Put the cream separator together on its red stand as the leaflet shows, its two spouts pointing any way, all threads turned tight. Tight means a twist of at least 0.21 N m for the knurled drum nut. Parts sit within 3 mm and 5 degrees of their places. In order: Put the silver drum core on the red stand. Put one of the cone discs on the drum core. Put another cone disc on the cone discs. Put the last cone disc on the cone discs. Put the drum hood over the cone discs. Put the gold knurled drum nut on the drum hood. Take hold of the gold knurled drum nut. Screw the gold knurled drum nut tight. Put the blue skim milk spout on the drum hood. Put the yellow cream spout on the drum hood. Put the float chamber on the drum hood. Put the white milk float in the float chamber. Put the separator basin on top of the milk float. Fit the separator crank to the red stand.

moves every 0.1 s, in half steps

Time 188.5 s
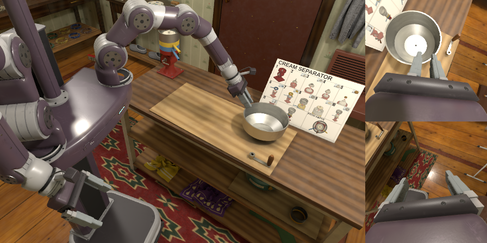C542 R452658336569573500500499400094e411547345 L580685479556579476460501409024e504588481

L557542412501524504500
Re495504485 L552552419501522504500e549544456
L541552437500518503500
L530542456500512500500
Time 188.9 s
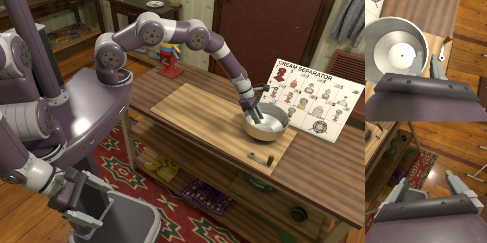C542 R453658336569573500500500400094e411547345 L589695464549582469447500415024e514599474

L519526476
L509512492
hold
hold
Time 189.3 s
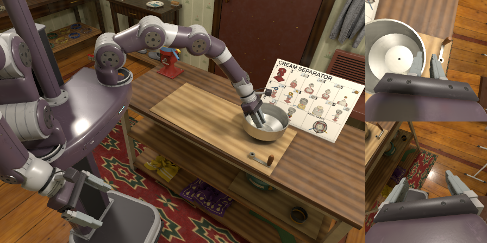C542 R452658336569573500500499400094e411547345 L591697461549581469446500416024e515603472

hold
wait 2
L509516498500502500500
L516528497
L514534498
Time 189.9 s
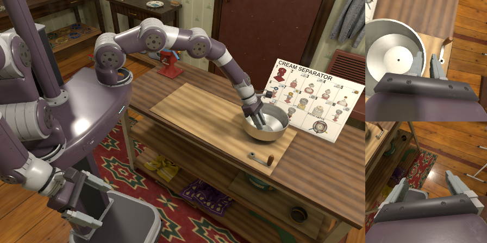C542 R452658336569573500500499400094e411547345 L592700461549581468445500416024e516607472

L508530501
L504526502
L503524503499500498500
L500526503
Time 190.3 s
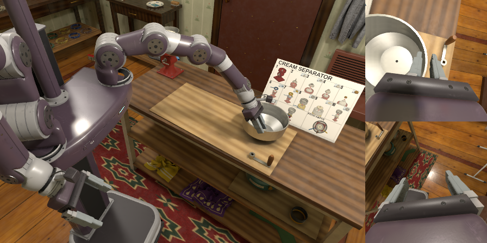C542 R452658336569573500500499400094e411547345 L593706460549581468445500417024e516612472

L503526503
L503526503
L503526503
L503524503
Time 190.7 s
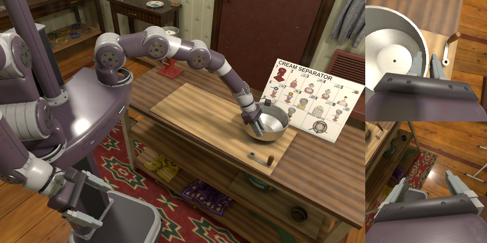C542 R452658336569573500500499400094e411547345 L593711461549581468445500417024e516618472

L503524503
hold
hold
L504502502
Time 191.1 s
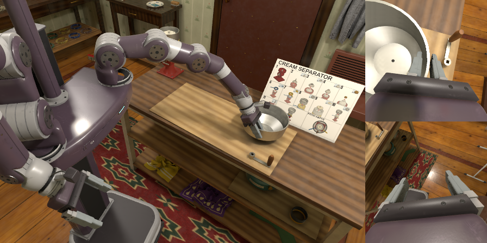C542 R452658336569573500500499400094e411547345 L593713461549581468445500417024e516621472

L503504503500500500476
hold
hold
hold
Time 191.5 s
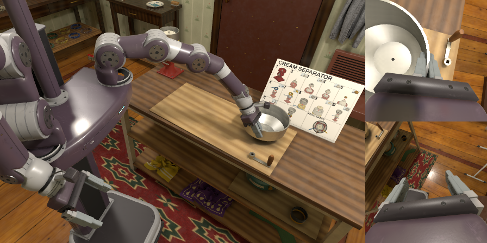C542 R452658336569573500500499400094e411547345 L593714461549581468445500416010e516621472

hold
hold
L505492503508500491500
L507478505518498484500
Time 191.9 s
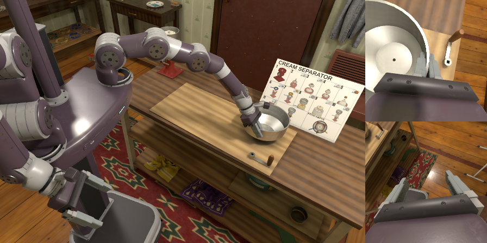C542 R452658336569573500500499400094e411547345 L594713461552580471445505416010e516620471

L507464505524498482500
L500454506522500486500
L496438517515498490500
L485424531506496495500
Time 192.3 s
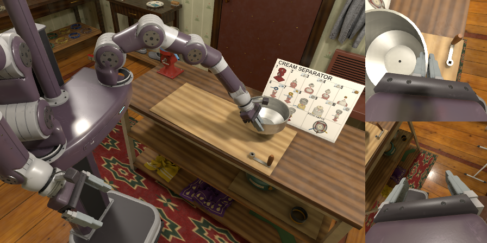C542 R452658336569573500500499400094e411547345 L592702463559579482448520417011e512610468

L471426556502490499500
L458438578502486499500
L452448588502484499500
L452448591503484500500
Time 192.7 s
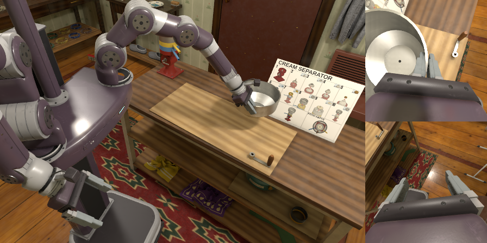C542 R452658337569573500500499400094e411547345 L583689478561579488457520412011e504595474

L452450591501482502500
L452450591502482499500
L450448592502480499500
L450448592503480500500
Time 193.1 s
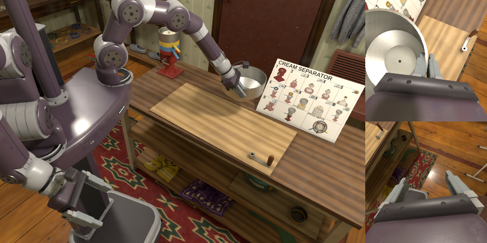C542 R452658336569573500500499400094e411547345 L572678495562579497470519406011e495584480

L449448594503480500500
L449448594503480500500
L449448594503478500500
L450448595503478500500
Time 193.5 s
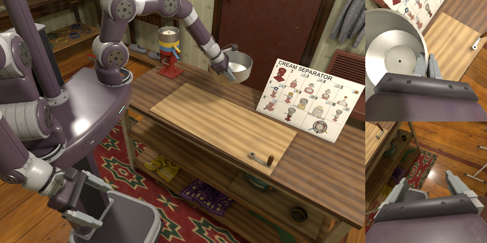C542 R452658336569573500500499400094e411547345 L561669511561579505483519403011e487574486

L449448594502478499500
L449448594502478499500
L449446594503478500500
L449448594503478500500
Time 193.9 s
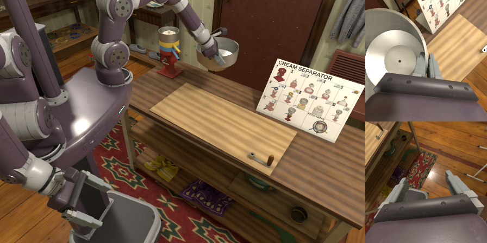C542 R452658336569573500500499400094e411547345 L548657532559579516501519402011e480565492

L447446595503478500500
L447448595503478500500
L447446595506478500500
L447446595504478499500
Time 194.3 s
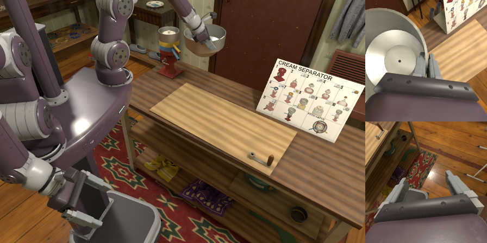C542 R452658337569573500500499400094e411547345 L536647550556579525517519403011e474557497

L447448595503478500500
L446454596503478500500
L444462601504478502500
L442472602504478502500
